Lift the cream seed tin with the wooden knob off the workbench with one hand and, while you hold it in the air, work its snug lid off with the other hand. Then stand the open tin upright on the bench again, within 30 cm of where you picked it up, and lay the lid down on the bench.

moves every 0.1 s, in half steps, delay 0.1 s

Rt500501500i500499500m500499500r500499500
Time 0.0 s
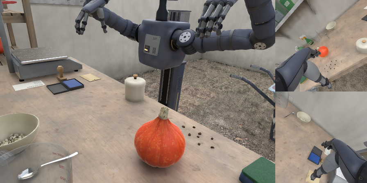C525 R457527456500600500425500434096t515488623i521606624m504606625r487607622l472604602e436505539 L561517396500600500575500566096t515512623i521394624m504394625r487393622l472396602e631523437

Rt500509501i500491501m500491500r500491500l500493504 L496502499502500502500
Rt500512501i500487501m500488500r500488500l500491505 L487504499505498503500
R504500497t500515501i500487501m500488500r500488500l501491504 L476510495508498509500
R511502494500498500500t500513500i500488500m500488500r500488500l501490504e506490499 L464514493511496514500
R524504487500494500500t500512500i500489500m500488500r500488500l500492502e512482498 L449522488516496519500
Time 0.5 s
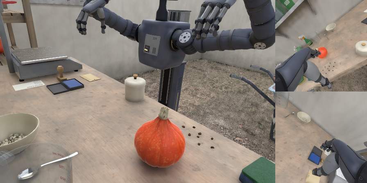C525 R457527456500600500425500434074t515503625i521591626m504593625r488593622l472594607e437505538 L557518395495600504575501567096t515512623i521394624m504394625r487393622l472396602e630523437

R535506482500490500500t500506500i500491500m500488500r500489500l500491501e518484488 L436526487521494524500
R548508474500486500500t500505500i500496500m500495500r500495500 L427530485524492528500
R560510465500484500500t500501500i500500499m500500499r500497500l500496500 L425532483525492530500
R573514458500482500500t500509499i500496499m500499499 L425534485525492530500
R586516451500478500500t500502500i500499500m500498500 L430538490525492530500
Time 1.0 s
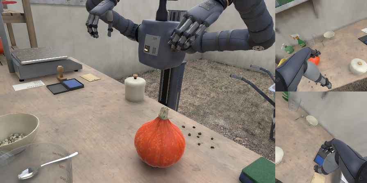C525 R470529449500600500433500426054t515513624i521581625m504582625r488581622l472583609e442502533 L538526392472593523570503571096t515512623i521394624m504394625r487393622l472396602e627524434

R593516448500476500500t500506499i500496500m500497500l500499500e551490452 L443548500525492530500
R593516448500476500500t500498500i500501500e562470465 L455560511527494529500
R584514452498478500500i500501500e562464475 L466566525525494530500e455688473
R571512459498482500500m500500501e555472478 L483574534522494528500e454694497
R557510468500484498500e544488476 L494582542524494526500e466676534
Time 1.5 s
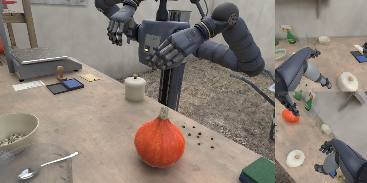C525 R494533435499600500450500413049t515515624i521579625m504579625r488580622l472582609e457497523 L524540395447574540564504577096t515512623i521394624m504394625r487393622l472396602e621550428

R548508476500486498500 L500590551524494526500
R541506479498490498500 L504596556524492528500
R529504484498492500500 L505598554526494527500
R516502490 L504590550523496524500
L501576545519496521500
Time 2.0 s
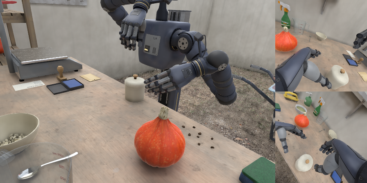C525 R505535429500600500459500409049t515515624i521579625m504579626r488580622l472582609e466497517 L524564409428548550558502581096t515512623i521394624m504394625r487393622l472396602e614593446

R500500502 L500558537515496515500
L499540525510498510500
L501524514506500507500
L501510506503500504500
hold
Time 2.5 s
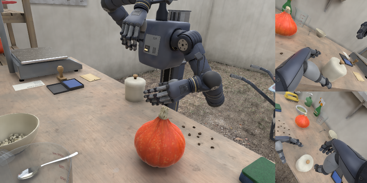C525 R505535429500600500459500409049t515515624i521579625m504579626r488580622l472582609e466497517 L524575416422534552556500583096t515512623i521394624m504394625r487393622l472396602e612607465

hold
L491504506
R500500500 L482510512
L468518521
L455524530
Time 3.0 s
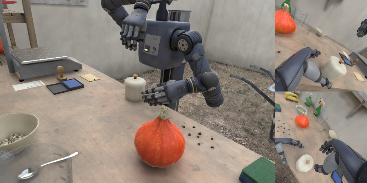C525 R505535429500600500459500409049t515515624i521579625m504579626r488580622l472582609e466497517 L522577418422534552556500583096t515512623i521394624m504394625r487393622l472396602e611608466

L448524535
L448520535
L455512530
L465506526
L475502517
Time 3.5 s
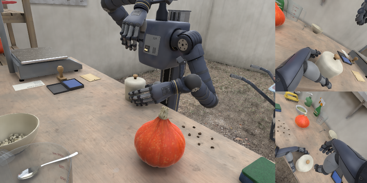C525 R505535429500600500459500409049t515515624i521579625m504579626r488580622l472582609e466497516 L509582426422534552556500583096t515512623i521394624m504394625r487393622l472396602e607611470

L486502511
L493500506
hold
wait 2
Lt500496501i500505501m500505500r500505500l500503502
hold
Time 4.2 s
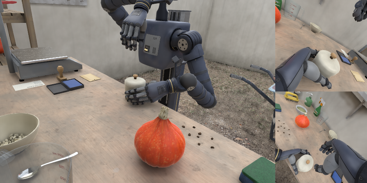C525 R505535429500600500459500409049t515515624i521579625m504579626r488580622l472582609e466497516 L506582428422534552556500583096t515512623i521394624m504394625r487393622l472396602e605612470

Lt500496501i500506501m500505500r500505500l500503502
Lt500494500i500505500m500505500r500505500l500504502
Lt500494500i500505500m500505500r500505500
Lt500495500i500504500m500505500r500505500l500503501
L500500500t500495500i500505500m500505500r500505500
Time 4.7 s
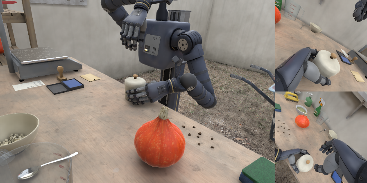C525 R505535429500600500459500409049t515515624i521579625m504579626r488580622l472582609e466497516 L506582428422534552556500583085t515503624i521404625m504402625r488402622l472401605e605612470

Lt500499500m500505500r500505500
Li500499500m500501500r500505500l501506503
Lt500488501i500504501m500502500r500504500
Lt500477501i500509501m500503500
Lt501469500i500514501m500506500r500504500l500502501
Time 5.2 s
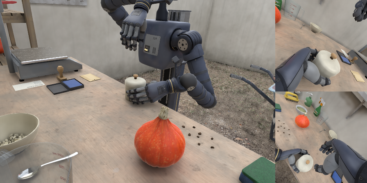C525 R505535429500600500459500409049t515515624i521579625m504579626r488580622l472582609e466497516 L506582428422534552556500583082t515502624i521406626m504406625r488408621l473407608e605612470

L500496500m500507500
L500490500i499515500m500508500
L500478500t501472499
L500464502
L500450502
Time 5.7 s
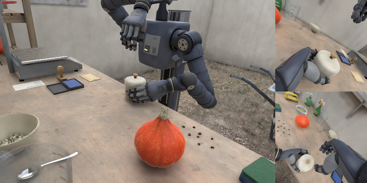C525 R505535429500600500459500409049t515515624i521579625m504579626r488580622l472582609e466497516 L506580428422534552556500583079t515500625i520407625m504406625r487408621l473409609e605612468

L500442502
L500442500
L500446500
L500458502e489488468
L500472502
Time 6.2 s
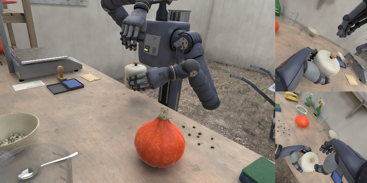C525 R505535429500600500459500409049t515515624i521579625m504579626r488580622l472582609e466497516 L506566428422534552556500583079t515500625i520407625m504406625r487408621l473409609e604607458

L500484500
hold
L500498502
hold
hold
hold
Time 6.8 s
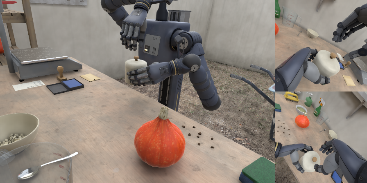C525 R505535429500600500459500409049t515515624i521579625m504579626r488580622l472582609e467497516 L506562429422534552556500583079t515500625i520407625m504406625r487408621l473409609e603606455

R500514500t500504500i500496500m500495499r500496500l500495500 Lt500472499i500515501
R502530500t500505500i500495500r500495500
R500542500i500495500m500495500r500495500l500495500
R500544500t500504500i500496500m500496500r500495500l500495500
R500534500t500503500i500496500m500496500r500495500l500495500
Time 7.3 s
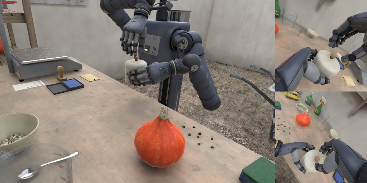C525 R505542429500600500459500409040t515519624i521574625m504574625r488575622l472576609e465499516 L506562428422534552556500583079t515500625i520407626m504406625r487408621l473409609e603606455

R500524502t500503500i500496500m500495500r500495500l500495500
R500512502t500503500i500496500m500495500r500495500l500495500
Rt500503500i500496500m500495500r500495500l500495500
Rt500504500i500496500m500495500r500495500l500495500
Ri500496500m500495500r500495500l500495500
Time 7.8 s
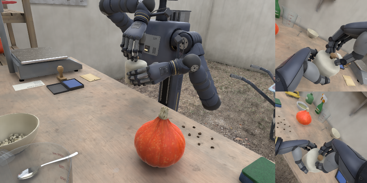C525 R505546429500600500459500409028t515524624i521568625m504566625r488567622l472568609e464501515 L506562429422534552556500583079t515500625i520407626m504406625r487408621l473409609e603606455

Rt500504500i500496500m500495500r500495500l500495500
Rt500504500i500496500m500495500r500495500l500495500
Rt500504500i500496500m500495500r500495500l500495500
Rt500504500i500496500m500499500r500494500l501495500
Rt500499500i500496500m500501500r500494500l501495500
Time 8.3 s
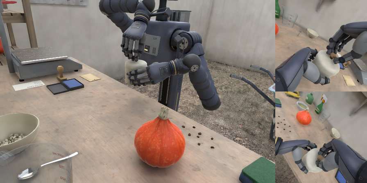C525 R505546429500600500459500409017t515529624i521562625m504560626r488559622l472560609e464501515 L506562429422534552556500583079t514500625i521407626m504406625r487407621l473409609e603606455

Ri500495500r500494500l500495500
R500496500t500505499i500499499m500497499r500499500l500499500
R500492500t501513497i500496498m500495498
R500486500
R500480502t500511497i500495498m500496498
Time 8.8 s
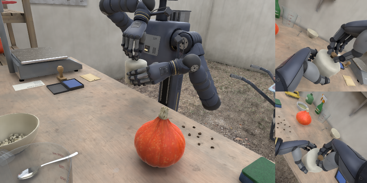C525 R505545429500600500459500409013t516531624i521559625m504560625r488554622l473556609e464501515 L506562428422534552556500583079t514500625i521407626m504406625r487407621l473409609e603606455

R500472502t500511497i499494498m500495498
R498466500t500512497i499493498m500494498r500499500
R500470500
R500478500t500513496m501494498
Rt500514496i500492498l500499500
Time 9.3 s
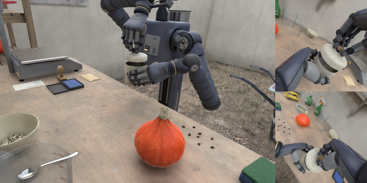C525 R505538429500600500459500409012t516532624i521559625m503559625r488554622l473556609e466498516 L506562429422534552556500583079t514500625i521407626m504406625r487407621l473409609e603606455

R500496502m501493498
hold
Rt500515495
R498500502t500516495 L500500500
R491502508i499492497 L498508498
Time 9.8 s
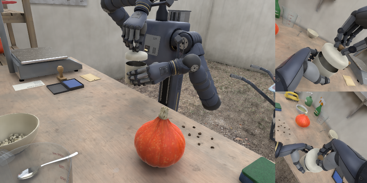C525 R505537429500600500459500409012t515532624i521558625m504559626r488554622l472555609e466498516 L506562429422534552556500583079t514500625i521407626m504406625r487407621l473409609e603606455

R482504514 L495518495t502473499r501505501
R469508527t501517495m500493497 L488536492
R457512538 L485550489
R445526548t501517494 L485560489
R440540555t501518494m501492497 L486562491
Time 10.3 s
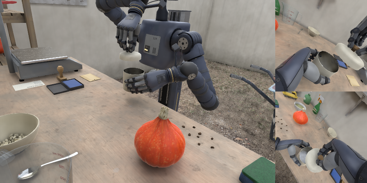C525 R498540435500600499459499409012t516532624i521558625m503559626r488554622l472555609e459498521 L504571426422534552556500583079t515500625i521407626m504406625r487408622l473409609e602609459

R440556555 L491552494
R443566551 L495538497
R448578546 L500522500
R452586543 L500510500
R459590537502500500500
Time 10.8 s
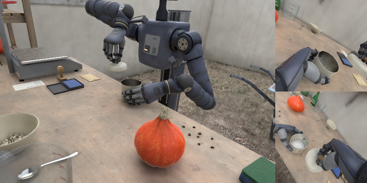C525 R482558449500600499459499409012t516532624i521558625m504559626r488554622l472555609e441504533 L502582425422534552556500583079t516500625i521407626m504406625r487408622l473409609e602612465

R466588532 L500502500
R472580524
R481568518
R490552510
R495538503
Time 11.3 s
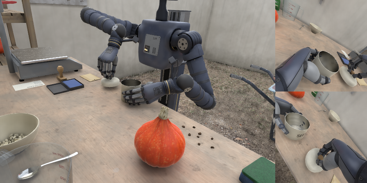C525 R474579456500600500459500409012t516532624i521558625m504559626r488554622l472555609e432515538 L502582425422534552556500583079t516500625i521407626m504406625r488408622l473409609e602612466

R498522500
R500510500
Rt500517494m501492496 Lt499473499r500504500
hold
hold
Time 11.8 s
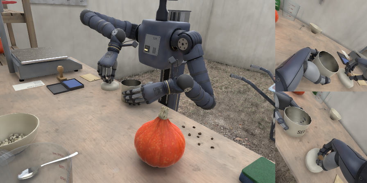C525 R474583456500600500459500409011t516532624i521558625m504559625r488554622l472555609e431518538 L502582425422534552556501583079t516500625i521407626m504406625r488408622l473409609e602612466

R500500500t500509498i500496499m500496499 L502500500t499486501i500508501m500504500r500502500
R500498500t501500500i500501500m499500500 Lt501500500i500500501m500501500r500500501
Rt500499500i500502500m500502500r500502500l500502500 L502498498t500502500i500499500m500499500r500499500l500499499
Rt500498500i500503500m500503500r500503500l500503500 Lt500502500i500498500m500497500r500497500l500497499
Rt500497500i500503500m500504500r500505500l500505500 Lt500503500i500496500m500496500r500496500l500495498
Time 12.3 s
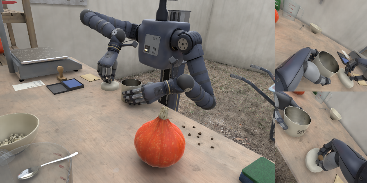C525 R474583456500600500459500409015t516530624i521560625m504560626r488555622l472556609e431518538 L502582425422534552556500583083t516503624i521405626m504405625r488406622l473410609e602612466

R500496500t500493500i500508500m500509500r500511500l498511500 Lt500506499i500496500m500492500r500492500l499490496
R500488500t500490500i500515500m500515500r500515500l500517500 L505498497t500509499i500492499m500491500r500492500l500492496
R500478500t499492500i499515499m501514499 L512498491t499507499i500493498r500492500l500492496
R499460504i499512499m501510499r500509500l501509500 L525496484l500494497
R500440508i500502500m500501500 L534492477l499495497
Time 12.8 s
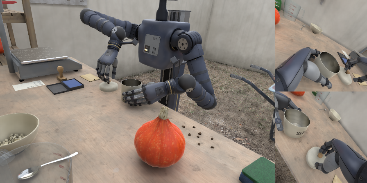C525 R474579456500600500459500409042t515520625i521577625m504577625r488571622l472574609e431517539 L504582423422534552556500583096t515512623i521395624m504394625r488395622l473399604e603611465

R497422517i501497501m500497501 L542482469r500499499
R496412521i501495501 L549470461e514484479
R497416525i500497500 L548458457
R497426523m500499500 L542450457
R495444517 L533450462
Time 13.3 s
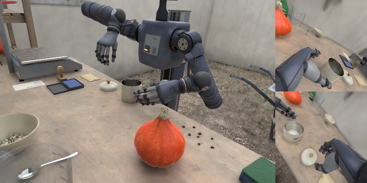C525 R473559461500600500459500409041t515519625i521574625m504575626r487575622l472577609e431507546 L516574414422534552556500583096t515512623i522394624m504394625r488393621l473399604e607607461

R498464511e503480516 L526454468
R499484506e504486509 L518466478
L510478488
L505490493
hold
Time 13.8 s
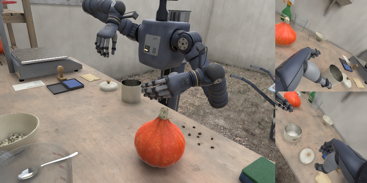C525 R473552463500600500459500409041t515519625i521574625m504575626r487575622l472577609e432502550 L521565407422534552556500583096t515512623i522394624m504394625r488393621l473399604e609602452

L500500500
hold
hold
R500500500
hold
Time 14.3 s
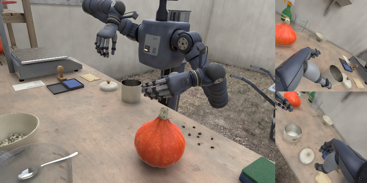C525 R473552463500600500459500409041t515519625i521574625m504575626r487575622l472577609e432502549 L522565407422534552556500583096t515512623i522394624m504394625r488393621l473399604e609601452

hold
hold
hold
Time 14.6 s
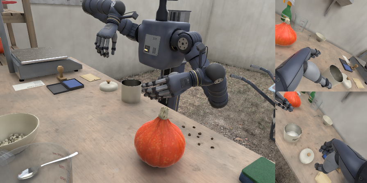C525 R473552463500600500459500409041t515519625i521574625m504575626r487575622l472577609e432502549 L522565407422534552556500583096t515512623i522394624m504394625r488393621l473399604e609601452

hold
hold
hold
hold
hold
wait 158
done
